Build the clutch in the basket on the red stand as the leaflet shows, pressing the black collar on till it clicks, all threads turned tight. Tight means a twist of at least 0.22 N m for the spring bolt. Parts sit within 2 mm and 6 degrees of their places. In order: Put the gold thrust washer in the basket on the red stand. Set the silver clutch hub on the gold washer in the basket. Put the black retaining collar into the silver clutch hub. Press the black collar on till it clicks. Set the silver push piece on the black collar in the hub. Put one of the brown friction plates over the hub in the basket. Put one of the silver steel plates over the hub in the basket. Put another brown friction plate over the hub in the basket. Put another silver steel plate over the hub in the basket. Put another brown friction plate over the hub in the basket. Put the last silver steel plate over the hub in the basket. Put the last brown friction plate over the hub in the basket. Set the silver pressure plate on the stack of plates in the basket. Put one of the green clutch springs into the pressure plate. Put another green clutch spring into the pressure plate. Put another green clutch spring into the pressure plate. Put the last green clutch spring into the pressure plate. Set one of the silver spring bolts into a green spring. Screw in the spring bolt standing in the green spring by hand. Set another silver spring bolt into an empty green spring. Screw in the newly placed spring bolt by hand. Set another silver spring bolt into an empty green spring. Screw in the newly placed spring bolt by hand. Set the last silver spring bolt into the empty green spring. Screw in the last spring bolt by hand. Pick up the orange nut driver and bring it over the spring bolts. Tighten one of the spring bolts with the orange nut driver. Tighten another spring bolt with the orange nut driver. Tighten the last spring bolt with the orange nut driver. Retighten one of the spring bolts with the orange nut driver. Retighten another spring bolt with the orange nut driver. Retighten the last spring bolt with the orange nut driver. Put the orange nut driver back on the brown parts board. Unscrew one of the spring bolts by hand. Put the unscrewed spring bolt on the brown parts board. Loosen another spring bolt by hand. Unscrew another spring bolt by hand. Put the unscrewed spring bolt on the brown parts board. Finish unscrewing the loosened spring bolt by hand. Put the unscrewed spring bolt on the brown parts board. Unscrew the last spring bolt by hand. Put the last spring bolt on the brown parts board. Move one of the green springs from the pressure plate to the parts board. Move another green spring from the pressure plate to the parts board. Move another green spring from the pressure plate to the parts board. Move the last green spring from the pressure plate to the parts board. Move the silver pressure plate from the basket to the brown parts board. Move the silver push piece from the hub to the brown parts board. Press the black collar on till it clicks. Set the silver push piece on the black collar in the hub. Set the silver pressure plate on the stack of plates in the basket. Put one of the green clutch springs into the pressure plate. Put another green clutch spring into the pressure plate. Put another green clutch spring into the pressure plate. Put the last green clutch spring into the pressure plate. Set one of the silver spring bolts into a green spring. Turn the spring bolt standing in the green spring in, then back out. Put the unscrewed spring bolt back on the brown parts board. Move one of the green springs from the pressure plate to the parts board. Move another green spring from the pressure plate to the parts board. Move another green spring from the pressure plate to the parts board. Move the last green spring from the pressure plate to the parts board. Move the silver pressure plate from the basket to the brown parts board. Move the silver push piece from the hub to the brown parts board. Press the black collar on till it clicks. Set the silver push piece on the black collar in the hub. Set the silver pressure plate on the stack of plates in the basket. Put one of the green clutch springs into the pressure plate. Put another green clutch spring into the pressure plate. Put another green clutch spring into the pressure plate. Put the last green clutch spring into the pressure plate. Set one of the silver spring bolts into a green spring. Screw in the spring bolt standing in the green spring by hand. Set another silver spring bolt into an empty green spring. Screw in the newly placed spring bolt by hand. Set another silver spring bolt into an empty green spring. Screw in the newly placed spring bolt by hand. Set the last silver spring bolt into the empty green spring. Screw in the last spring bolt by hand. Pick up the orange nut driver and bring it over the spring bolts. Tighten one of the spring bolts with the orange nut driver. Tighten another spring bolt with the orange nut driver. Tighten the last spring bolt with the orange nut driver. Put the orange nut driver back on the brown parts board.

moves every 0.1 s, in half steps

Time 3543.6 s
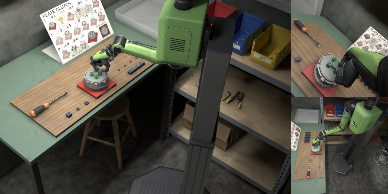C543 R457832658500600500410500544007t517531606i518563608m507543574r490540566e551790636

hold
Rt501505500i501495500
hold
Ri500495500
Ri500495500
Rt500496500i501495500
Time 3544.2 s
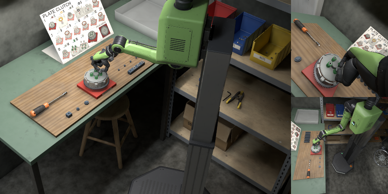C543 R457832658500600500410500544000t518535606i518557608m507543574r490540566e551790636

Ri501495500
Rt500500499i500499499
Rt500504499i500498498m500500498r500500498
Rt500506498i500497497m500500497r500500497
Rt500505498i501496497m500500497
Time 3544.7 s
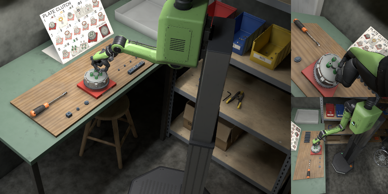C543 R456832658500600500410500544000t518535606i519556608m507543572r490540564e551790636

Rt500506498i501493497m500500497r500500497
Rm500500497r500500497
Rm500500497
Rt501506497m500500497r500500497
Rm500500497
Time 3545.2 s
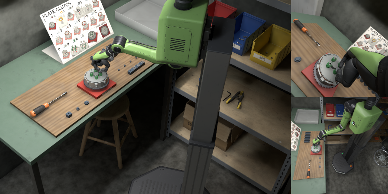C543 R456832658500600500410500544000t518535606i519555608m507543568r490540559e551790636

hold
Rm500500497r500501498
hold
hold
Rm500501498r500501499
hold
hold
Rm500501500r500501499
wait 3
Rt501504498i501498498m500500501r500500501
Rt500498500i500504500m500500502r500499502
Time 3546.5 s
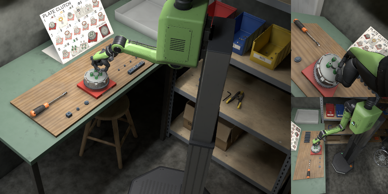C543 R456832658500600500410500544000t518535606i519555608m507545563r490543556e551790636

Rt499498500i501505500m500499503r500499503
Rt496498500i503503500
Rt493499500i507500500m500500502r500500502
Rt492501500i508497500m500500502
Rt494502500i505496500r500500502
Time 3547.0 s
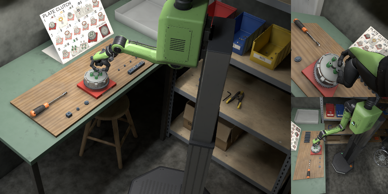C543 R457832658500600500410500544003t511534606i526558608m507545567r490542559e551790636

Rt499504499i500494499m500500502
Rt504507499i496492498
Rt506509498i495491497
Rt506506499
Rt507506498i496494496
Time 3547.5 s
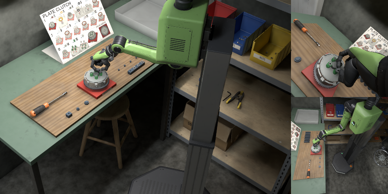C543 R456832658500600500410500544000t510537607i526553609m507545569r490542561e551790636

Rm500500501r500499501
Rt507506496i495494495
Rt508506496
hold
Rt506508496
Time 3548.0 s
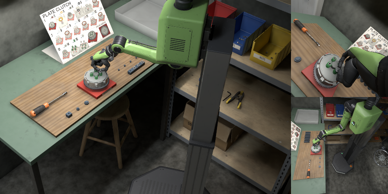C543 R456832658500600500410500544000t516536607i521555609m507545570r490541562e551790636

Ri499493496
hold
Rt502499499i498501499
Rt502498499i499504499
Rt502497499i500505499
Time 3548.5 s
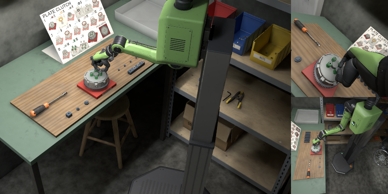C543 R457832658500600500410500544001t518535606i518556608m507545570r490541562e551790636

Rt498498500i502504500
Rt494499500i506501500
Rt491501500i508497500
Rt492502500i507496500
Rt496503500i502495499
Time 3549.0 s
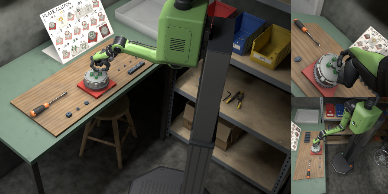C543 R457832658500600500410500544002t510534606i527557608m507545570r490541562e551790636

Rt502506499i498493498
Rt506509498i495491497
Rt507507499
Rt506506498
Ri496494496
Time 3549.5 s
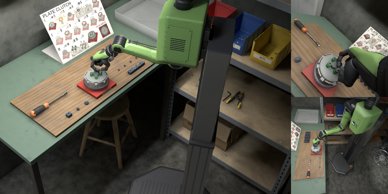C543 R457832658500600500410500544000t511537607i526553609m507545570r490541562e551790636

Rt506506497
Rt507506496i495493495
Rt508506496i496493495
Ri497493495
Rt505508496
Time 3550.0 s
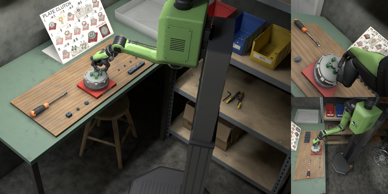C543 R456832658500600500410500544000t516535607i520555609m507545570r490541562e551790636

Rt505508496i500493496
Rt502500500i499500500
Rt502499499i499503499
Rt502497499i500505499
Rt500497500
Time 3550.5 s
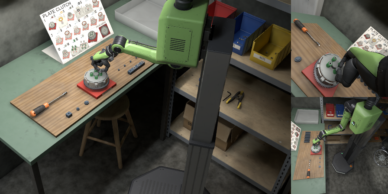C543 R457832658500600500410500544002t519534606i518558608m507545570r490541562e551790636

Rt495499500i504502500
Rt491501500i507499500
Rt490502500i508497500
Rt494502500i505496500
Rt500505499i500494499
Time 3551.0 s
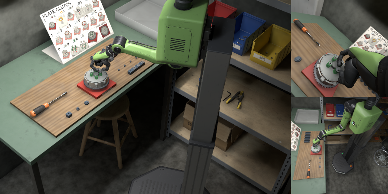C543 R457832658500600500410500544001t508534606i527557608m507545570r490541562e551790636

Rt505508498i496491497
Rt507509498i495491497
Rt506505499
hold
Rt507505497i496494496
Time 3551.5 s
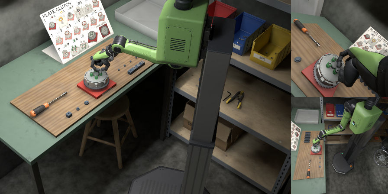C543 R456832658500600500410500544000t511537607i525553609m507545570r490541562e551790636

Ri496494495
Rt507506496
Rt506507496i497494496
Rt506507496
hold
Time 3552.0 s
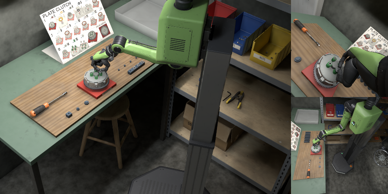C543 R457832658500600500410500544000t516535607i520555609m507545570r490541562e551790636

hold
Rt502499499i499502499
Rt502498499i499505499
Rt501497499
Rt497498500i503503500
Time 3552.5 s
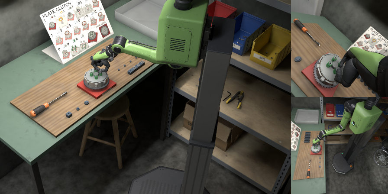C543 R457832658500600500410500544003t519534606i518559608m507545570r490541562e551790636

Rt493500500i506500500
Rt490501500i508497500
Rt492502500i506496500
Rt497504500i502495500
R500500500t503507499i497493498
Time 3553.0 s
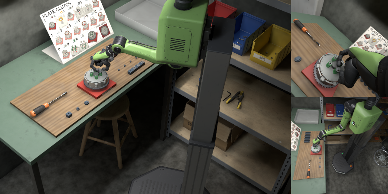C543 R457832658500600500410500544000t508535606i527556608m507545570r490541562e551790636

Rt506509498i495491497
Rt507506499
Rt506505498
Rt507505497
Ri496494495
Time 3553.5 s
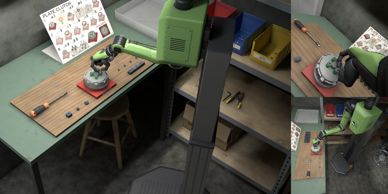C543 R457832658500600500410500544000t511537607i525553609m507545570r490541562e551790636

Rt507506497
Rt508506496i496494495
hold
Rt506507496i497493496
Rt505508496
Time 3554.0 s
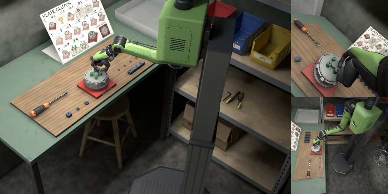C543 R457832658500600500410500544000t516535607i520555609m507545570r490541562e551790636

Rt502499500i498501500
Rt503498499i500504499
Rt502497499i500505499
Rt499498500i501504500
Rt494499500i504501500
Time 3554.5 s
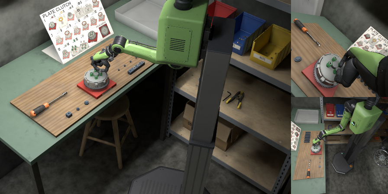C543 R457832658500600500410500544004t519533606i519559608m507545570r490541562e551790636

Rt491501500i508498500
Rt491502500i508497500
Rt495503500i504496500
Rt501505500i499493499
Rt505508498i495491497
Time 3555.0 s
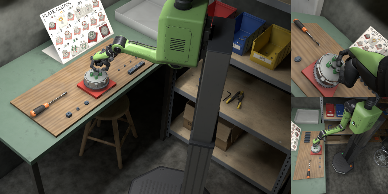C543 R457832658500600500410500544000t509536606i527555608m507545570r490541562e551790636

Rt506508498i495491497
Rt506505498i496494497
Ri496494496
Rt507506497
Ri496494495
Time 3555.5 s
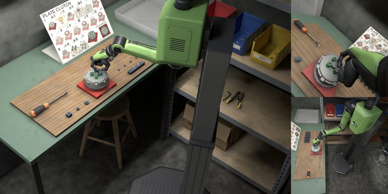C543 R457832658500600500410500544000t513536607i524554609m507545570r490541562e551790636

Rt506507496
Rt506507495i497493495
hold
Rt505508496i499493496
hold
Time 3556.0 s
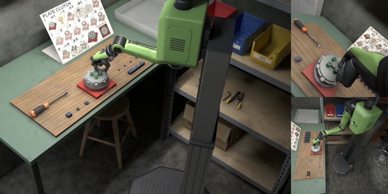C543 R457832658500600500410500544000t516535607i519555609m507545570r490541562e551790636

Rt503499500i500503500
Rt502498499i499505500
Rt501497499i500505499
Rt496498500i503503500
Rt492500500i507499500
